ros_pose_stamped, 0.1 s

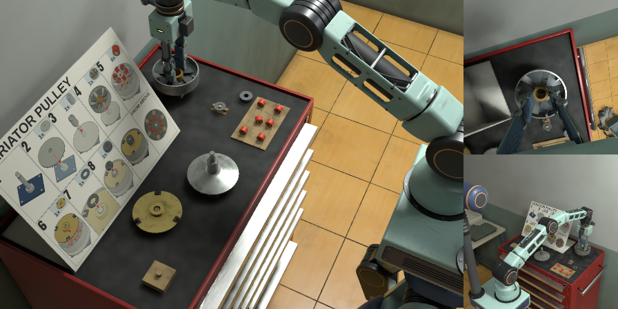R 706 -81 73, 0 1 -100, 0 -100 -1, 35. Base. Camera 89 809 1085, 29 -55 -78, -89 -46 0
pose: {position: {x: 0.7059, y: -0.0814, z: 0.0731}, orientation: {x: -1.000, y: 0.000, z: -0.001, w: 0.004}}
gripper: {position: 0.0348}
base: {forward: 0.0000, left: 0.0000, turn_left: 0.000}

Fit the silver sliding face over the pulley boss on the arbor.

pose: {position: {x: 0.7037, y: -0.0792, z: 0.1011}, orientation: {x: -1.000, y: 0.000, z: -0.003, w: 0.004}}
gripper: {position: 0.0247}
base: {forward: -0.0001, left: 0.0002, turn_left: 0.000}
